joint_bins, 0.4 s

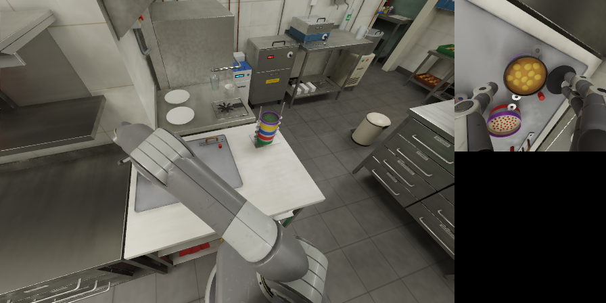R joints -59 55 -15 69 -7 54 -2, 549 554 950, 21 7 -98, 79 58 21, 129, tips 0 -78 176, 30 75 178, 0 75 178, -30 122 159. Torso joints 824. Base. Camera 17 156 1688, 64 -1 -77, -1 -100 0

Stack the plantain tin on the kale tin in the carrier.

129 132 129 128 130 123 130 202 128 132 128 128 124 128 128 124 128 128 127 129 128 128 128 128
